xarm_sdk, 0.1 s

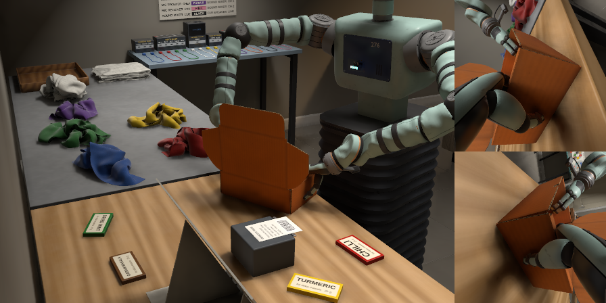R 525 -139 27, 41 11 -91, -22 97 2, 5, tips 11 45 103, 17 63 105, 4 63 105. L 476 104 31, 45 -4 -89, -26 95 -17, 18, tips 14 -28 103, 17 -60 105, 3 -59 105. Base. Camera 1447 1009 686, -57 -74 -37, -79 62 -2
right.set_servo_cartesian([525.5, -138.9, 27.4, 178.7, 24.8, -167.6])
right.set_gripper_position(49)
right.move_thumb(11.4, 45.4, 102.6)
right.move_index(17.3, 62.5, 105.0)
right.move_middle(3.7, 62.7, 104.6)
left.set_servo_cartesian([476.2, 104.3, 30.7, -169.1, 24.9, -160.2])
left.set_gripper_position(194)
left.move_thumb(13.6, -28.2, 103.3)
left.move_index(17.2, -59.6, 104.6)
left.move_middle(3.0, -58.9, 105.3)
base.move(0.0, 0.0, 0.0)

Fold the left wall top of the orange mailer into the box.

right.set_servo_cartesian([526.1, -140.2, 21.3, 179.0, 25.3, -167.3])
right.set_gripper_position(0)
right.move_thumb(15.3, 59.5, 95.6)
right.move_index(17.4, 58.0, 104.4)
right.move_middle(3.7, 54.8, 102.1)
left.set_servo_cartesian([477.3, 105.1, 30.3, -169.2, 24.9, -160.0])
left.set_gripper_position(38)
left.move_thumb(16.6, -53.2, 91.3)
left.move_index(17.3, -43.8, 99.7)
left.move_middle(4.2, -44.9, 100.4)
base.move(-0.1, 0.0, 0.0)
